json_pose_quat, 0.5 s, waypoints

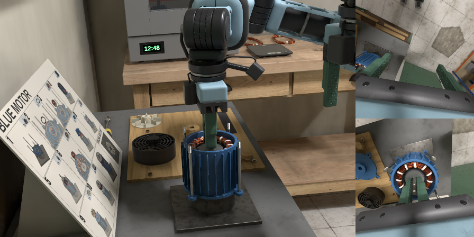R 583 -60 149, 1 0 -100, 20 98 0, 12. L 431 144 250, 0 0 -100, 0 100 0, 110. Base. Camera 837 624 479, -25 -90 -36, -95 29 -6
{"right": {"position": [0.583, -0.060, 0.149], "rotation": [0.003, 0.101, 0.995, -0.002], "gripper": 0.012}, "left": {"position": [0.431, 0.144, 0.250], "rotation": [0.000, 0.000, -1.000, 0.000], "gripper": 0.110}, "base": [0.000, 0.000, 0.000]}

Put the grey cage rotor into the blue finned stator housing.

{"right": {"rotation": [-0.001, 0.101, 0.995, -0.001], "gripper": 0.028}, "left": {"position": [0.430, 0.144, 0.251]}}
